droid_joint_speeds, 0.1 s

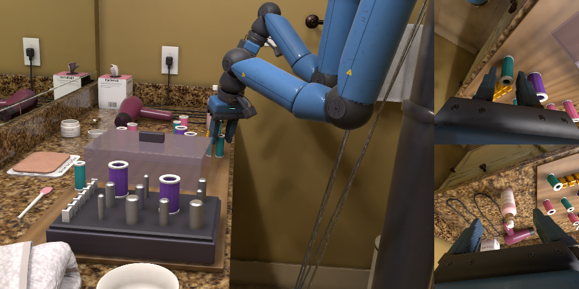R joints 49 -3 133 17 -112 -34, 355 -440 196, 39 -4 -92, 10 99 0, 94. L joints -43 5 101 5 -88 -18, 392 -106 67, 15 -27 -95, 88 48 0, 38. Torso joints 795. Base. Camera 356 1045 399, 4 -96 -29, -100 -6 6

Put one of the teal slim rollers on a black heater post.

[0.00, 0.00, 0.00, 0.00, 0.00, 0.00, 0.00, 0.00, 0.00, 0.00, 0.00, 0.00, 0.00, 0.83, 0.000, 0.000, 0.000, 0.00]
